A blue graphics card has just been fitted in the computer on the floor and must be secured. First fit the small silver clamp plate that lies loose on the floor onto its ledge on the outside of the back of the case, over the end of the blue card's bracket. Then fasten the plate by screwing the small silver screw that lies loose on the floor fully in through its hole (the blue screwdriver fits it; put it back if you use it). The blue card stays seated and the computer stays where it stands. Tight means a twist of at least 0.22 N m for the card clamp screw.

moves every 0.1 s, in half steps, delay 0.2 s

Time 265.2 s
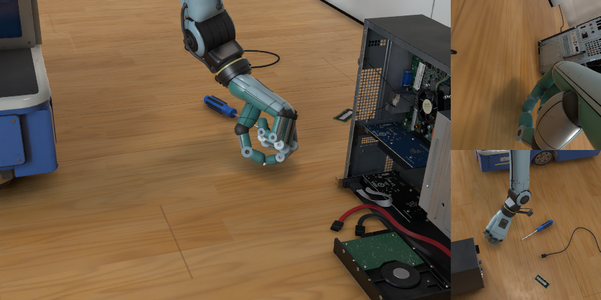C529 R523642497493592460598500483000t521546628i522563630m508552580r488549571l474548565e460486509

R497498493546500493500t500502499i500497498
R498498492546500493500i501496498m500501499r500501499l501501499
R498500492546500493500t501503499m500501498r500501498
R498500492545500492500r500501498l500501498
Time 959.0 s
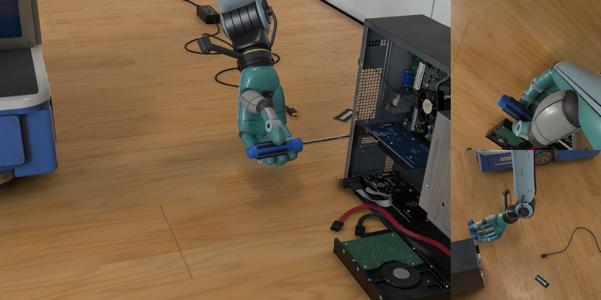C529 R524623478534509406490599506019t519538648i526575649m505574649r485572645l467570630e456497511

R501504510522506499500
R501496503531500507500r500498499
R502490501533498511500
R503476499523500519500
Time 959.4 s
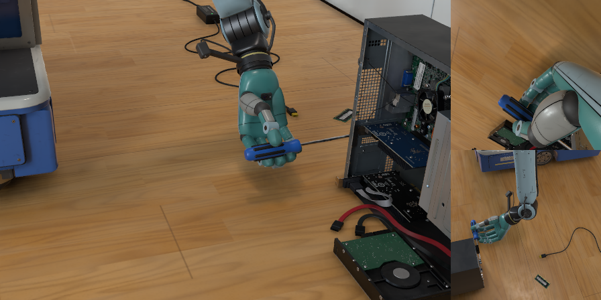C529 R524625480530514406493599513018t519538648i525575650m505574649r485572645l467570630e457495511

R502466501509500524500
R503472502491500518500
R502484501477500507500
R502498501469500497500
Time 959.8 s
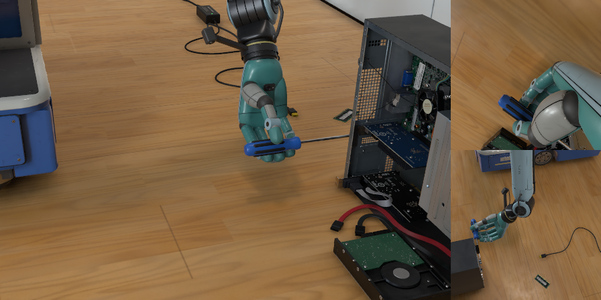C529 R524622480529525407483596520018t519538648i525575650m505574649r485572645l467570630e462486510

R501504503466500491500
R501512503475500487500
R500516504486498484500
R499514502496498488500
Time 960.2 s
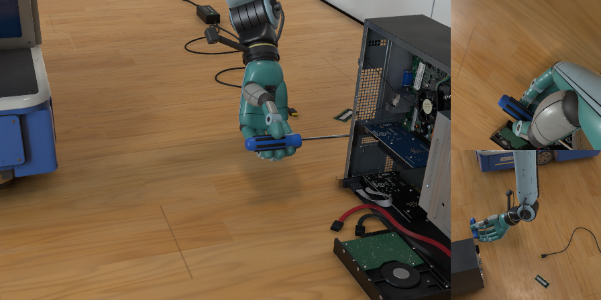C529 R524621480529509405485599505018t519538648i525575650m505574649r485572645l467570630e457497512

hold
hold
R502500501
hold
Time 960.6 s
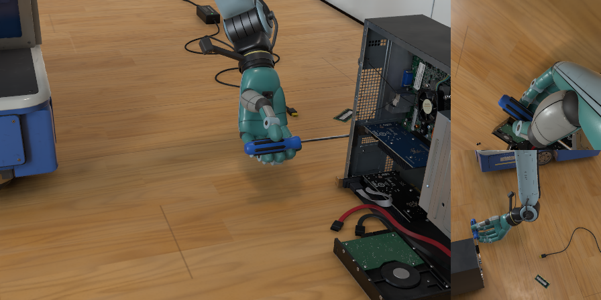C529 R523623480530506405491599503018t519538648i525575650m505574649r485572645l467570630e455501512

hold
R502506501501500494500
R502512501504500490500
R502510501514498492500
R503504499523498500500r500499500
R503496499532498506500
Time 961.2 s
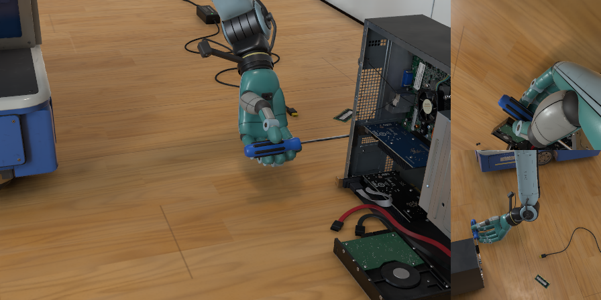C529 R523624480530507405494600505018t519538648i525575650m505574649r485572645l467570630e454501512

R503490499534500509500
R501484506525506513500
R502480513512510515500
R501486514495510509500
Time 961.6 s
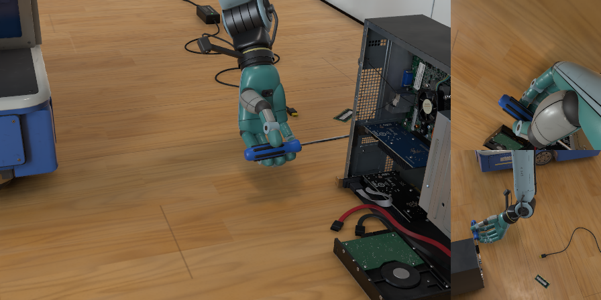C529 R524624480530522407490597520018t519538648i525575650m505574649r485572645l467570630e460489510

R501494510480508502500
R500502507470504496500
R501504503466500493500
R502504489474488493500
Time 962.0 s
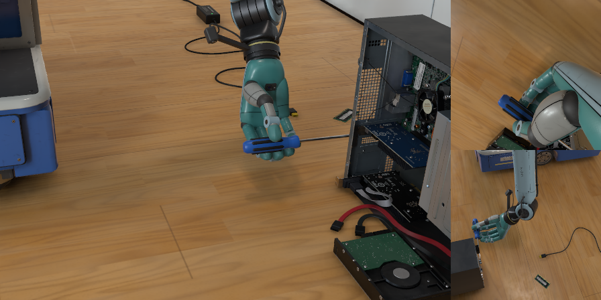C529 R523623482524518405488598515018t519538648i525575650m505574649r485572645l467570630e459494512

R504500474484478495500e481514493
R504496474504478500500
R504494482519484507500
R502492492530492512500
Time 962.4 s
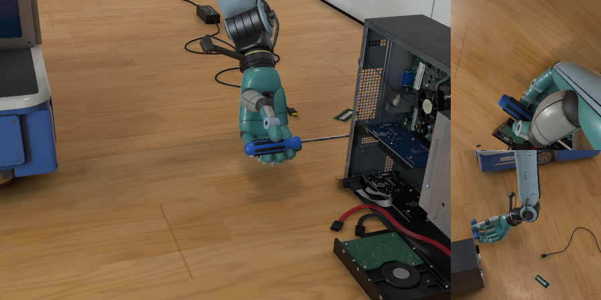C529 R524623479532507405490599504018t519538648i525575650m505574649r485572645l467570630e455499512

R501490498533500511500
R501492514526512507500
R499494525514522504500
R499500528497522498500
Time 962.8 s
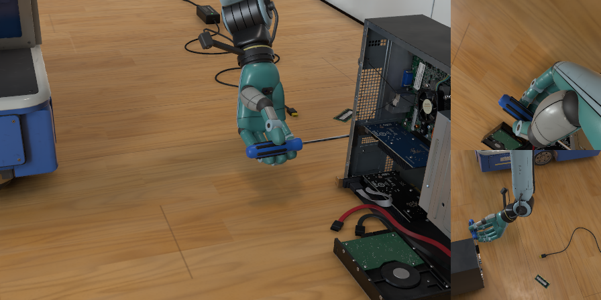C529 R524622479533523408485597519018t519538648i525575650m505574649r485572645l467570630e460487509

R499504521482514496500
R500506512472506492500
R501506506468502492500
R502504497474494493500
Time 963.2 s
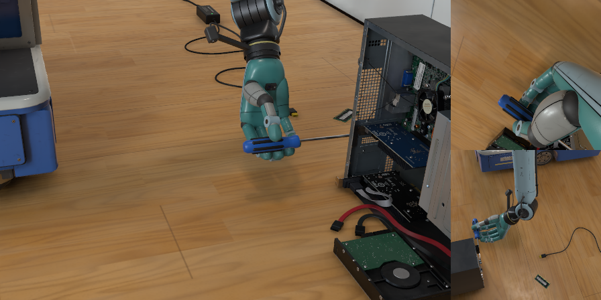C529 R523623482525518405488598515018t519538648i525575650m505574649r485572645l467570630e458494512

R503502488483488494500
hold
hold
R501498498
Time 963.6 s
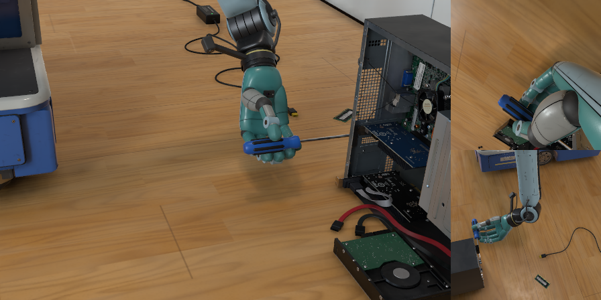C529 R523623481528506404491600504018t519538648i525575650m505574649r485572645l467570630e454502512

hold
hold
hold
R502492501499500506500
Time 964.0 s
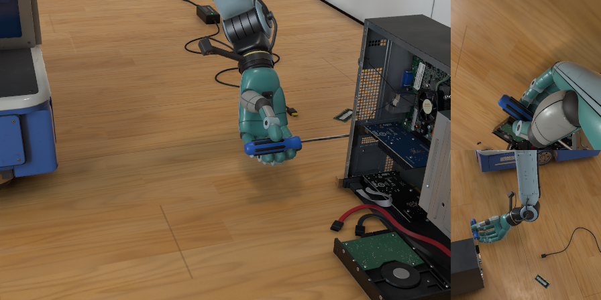C529 R523623480530505405491600503018t519538648i525575650m505574649r485572645l467570630e454501512

R502486501500500512500
R503484499508500514500
R503486499519500514500
R503488499529500513500
R503490499534502509500
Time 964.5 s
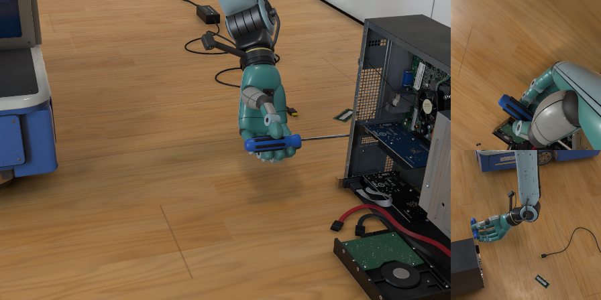C529 R524621480529510405485599506018t519538648i525575650m505574649r485572645l467570630e457497512

R501506498532502498500
R500520500521502485500
R500526500503500480500
R502522501485500482500
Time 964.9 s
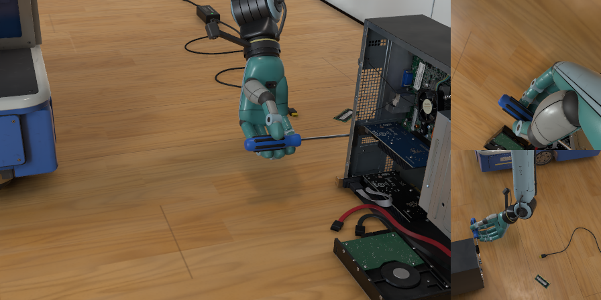C529 R524622480529525407484597521018t519538648i525575650m505574649r485572645l467570630e461487510

R502514501473500483500
R501506503467500489500
R501490503471500501500
R501474503481500516500
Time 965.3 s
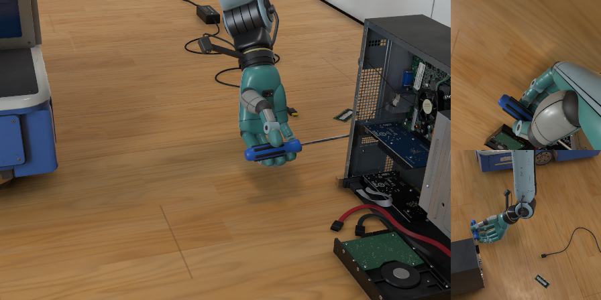C529 R524625480530513405493599511018t519538648i525575650m505574649r485572645l467570630e456497511

R502470501499500521500
R502476501516500519500
R503484499528500515500
R503490499533502511500
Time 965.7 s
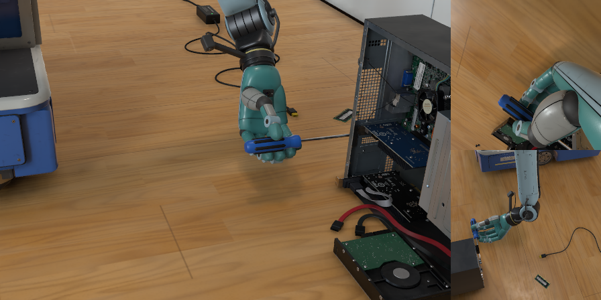C529 R524621480529510405485599506018t519538648i525575650m505574649r485572645l467570630e457496512

R501506498529502499500
R500520500521500485500
R500526500504500479500
R500522500485500482500
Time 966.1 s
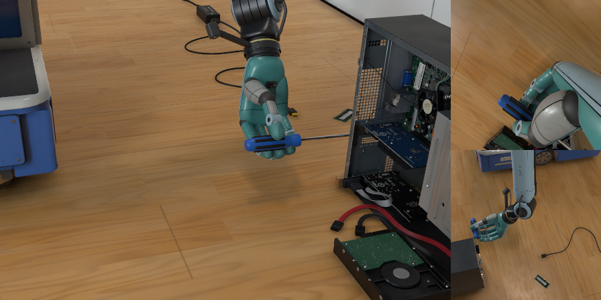C529 R524622480529525408484596521018t519538648i525575650m505574649r485572645l467570630e462487510

R501514503472502485500
R501508503467502489500
R501498503472500497500
R499488502481498505500
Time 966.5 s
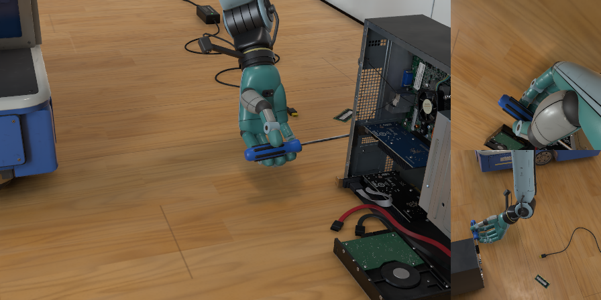C529 R524625480530513405493599512018t519538648i525575650m505574649r485572645l467570630e456496511

Rt498512497m500496499r500498499
hold
hold
R502498501499500502500
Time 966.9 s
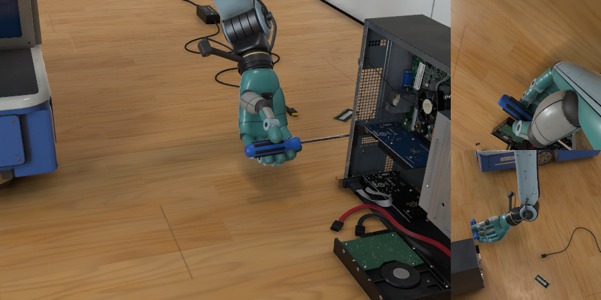C529 R524623480530506405491600504019t519538648i525575650m504574650r484572645l467570630e455501512

Rt498511497i500493498r500499500
Rt498510497
Rt498509497i500494498m500497499
R500498500
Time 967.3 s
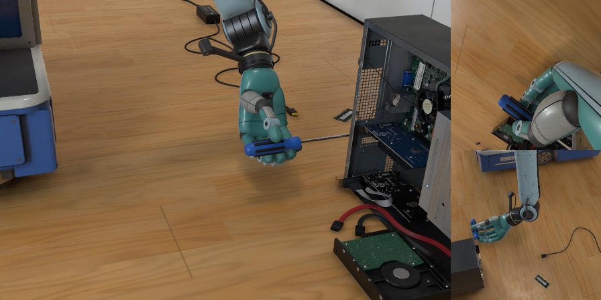C529 R524623480530506405491600503019t519538648i526575650m504574650r484572645l467570630e455501512

R496498500
R494498499t498511497i499493498m500496499r501498499
Rt498514496i499491497
R494500499m501495498
hold
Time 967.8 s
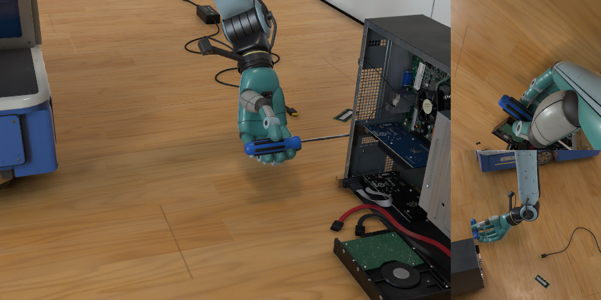C529 R523623480530506405491600503019t518538648i525575649m504574650r485572645l467570630e455500512

Ri500492498
Rt500515496
hold
hold
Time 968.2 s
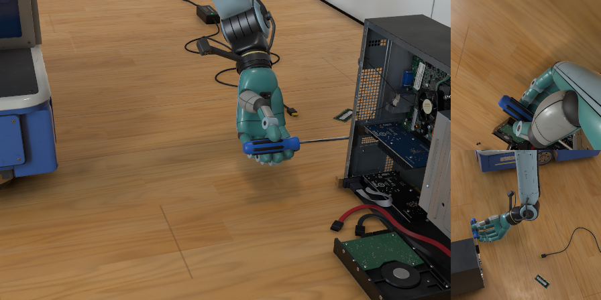C529 R523623480530506405491600503018t518538648i526575649m505574650r485572645l467570630e455500512

R500498500
R502496501t500514496
Rt500513496i499493498r500499499
hold
Rt500512496
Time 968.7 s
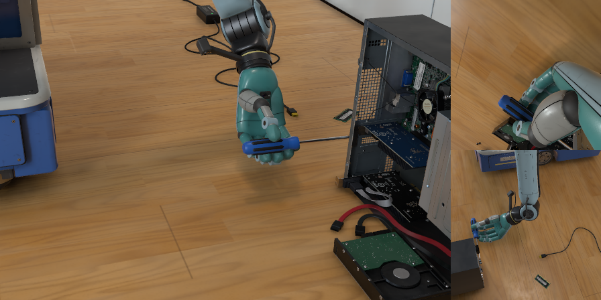C529 R523622480530506405491600503018t518538648i525575649m505574650r485572644l467570630e455500513

hold
hold
R500500500498500499500t500515495i500491497m500495498
Rt500517495i500490497
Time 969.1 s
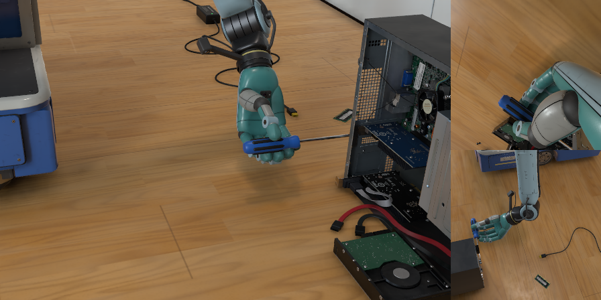C529 R523622480530506405491600503019t518538648i525575649m505574649r485572644l467570630e455500513

R504500500t500518495m500494498r500499500
R506498501
hold
hold
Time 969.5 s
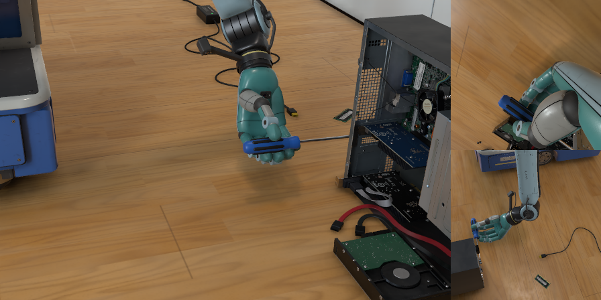C529 R523622480530505405491600502018t518538648i525575649m504574650r485573644l467570630e455501513

Rt500516495i499491497
Rt500515496m500495498
Rt500514496i500492498
hold
Rt500513496
hold
Rt500512496i499493498
R497500501
R494500499t500512497e496498500
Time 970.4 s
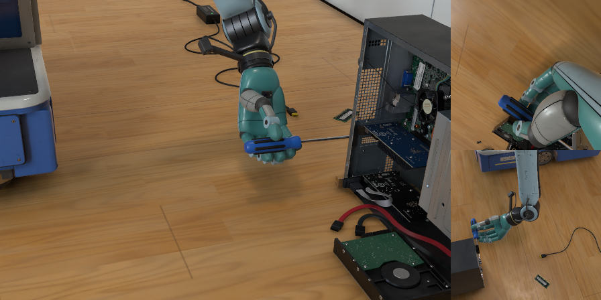C529 R523622480530505405491600502018t518538648i526575649m504574650r485573645l467570630e455501512

Rt500514496i500492498e496498500
Rt501515496i500491498
hold
hold
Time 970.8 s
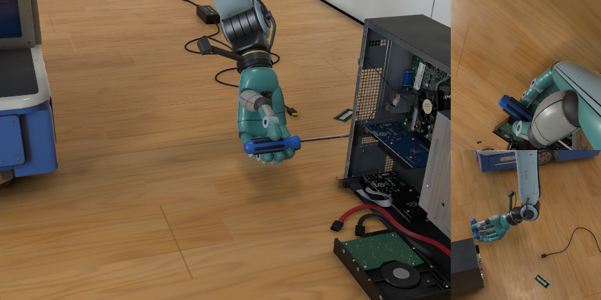C529 R523622480530505405491600502018t518538648i526575649m504574650r485572645l467570630e454500512

Rt500513496i499492497
Rt500512496
Rt500511497i499493498r500499500
R503498502t500512497
